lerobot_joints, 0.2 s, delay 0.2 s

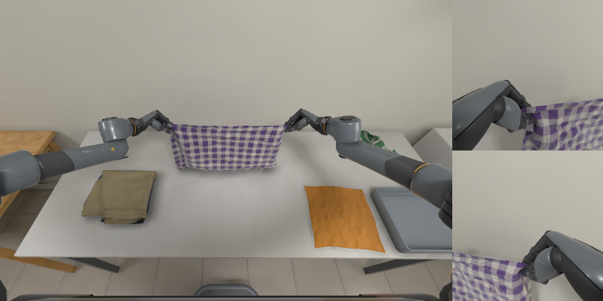R joints 41 57 -67 63 -14 21 134, 692 -245 1121, 11 68 -73, 99 -4 12, 0, tips 13 40 123, 24 47 124, 6 51 126, -13 47 121. L joints 51 60 -86 72 25 12 105, 693 224 1113, 11 -66 -74, -99 -3 -12, 0, tips 15 -42 123, 24 -50 125, 6 -50 126, -13 -48 121. Torso joints 936. Base. Head 0 52. Camera 126 0 1684, 62 0 -78, 0 -100 0
{"right_j1.pos": 40.9, "right_j2.pos": 57.2, "right_j3.pos": -67.3, "right_j4.pos": 62.7, "right_j5.pos": -14.3, "right_j6.pos": 20.9, "right_j7.pos": 134.1, "right_grip.pos": 0, "right_thumb_x.pos": 13.5, "right_thumb_y.pos": 40.0, "right_thumb_z.pos": 123.4, "right_index_x.pos": 23.5, "right_index_y.pos": 47.5, "right_index_z.pos": 123.9, "right_middle_x.pos": 5.6, "right_middle_y.pos": 50.7, "right_middle_z.pos": 126.5, "right_ring_x.pos": -12.6, "right_ring_y.pos": 47.4, "right_ring_z.pos": 120.5, "left_j1.pos": 51.2, "left_j2.pos": 59.9, "left_j3.pos": -85.7, "left_j4.pos": 72.0, "left_j5.pos": 24.7, "left_j6.pos": 12.4, "left_j7.pos": 104.9, "left_grip.pos": 0, "left_thumb_x.pos": 14.9, "left_thumb_y.pos": -42.4, "left_thumb_z.pos": 123.1, "left_index_x.pos": 23.7, "left_index_y.pos": -50.2, "left_index_z.pos": 124.8, "left_middle_x.pos": 5.6, "left_middle_y.pos": -50.2, "left_middle_z.pos": 125.8, "left_ring_x.pos": -12.6, "left_ring_y.pos": -47.7, "left_ring_z.pos": 121.0, "t1.pos": 935.9, "forward.pos": 0.0, "left.pos": 0.0, "turn_left.pos": 0.0, "pan.pos": 0.0, "tilt.pos": 51.7}

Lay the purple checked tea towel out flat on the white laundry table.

{"right_j1.pos": 31.8, "right_j2.pos": 57.7, "right_j3.pos": -60.5, "right_j4.pos": 68.6, "right_j5.pos": -15.0, "right_j6.pos": 18.2, "right_j7.pos": 125.4, "right_grip.pos": 0, "right_thumb_x.pos": 21.0, "right_thumb_y.pos": 69.7, "right_thumb_z.pos": 109.6, "right_index_x.pos": 21.8, "right_index_y.pos": 31.3, "right_index_z.pos": 116.2, "right_middle_x.pos": 5.6, "right_middle_y.pos": 38.6, "right_middle_z.pos": 119.9, "right_ring_x.pos": -12.1, "right_ring_y.pos": 47.4, "right_ring_z.pos": 120.4, "left_j1.pos": 39.8, "left_j2.pos": 60.8, "left_j3.pos": -74.9, "left_j4.pos": 77.6, "left_j5.pos": 21.9, "left_j6.pos": 9.6, "left_j7.pos": 95.7, "left_grip.pos": 0, "left_thumb_x.pos": 20.6, "left_thumb_y.pos": -70.5, "left_thumb_z.pos": 109.4, "left_index_x.pos": 21.8, "left_index_y.pos": -32.2, "left_index_z.pos": 116.1, "left_middle_x.pos": 5.6, "left_middle_y.pos": -39.4, "left_middle_z.pos": 120.3, "left_ring_x.pos": -13.1, "left_ring_y.pos": -48.3, "left_ring_z.pos": 121.1, "t1.pos": 935.9, "forward.pos": 0.0, "left.pos": 0.0, "turn_left.pos": 0.0, "pan.pos": -0.2, "tilt.pos": 51.7}
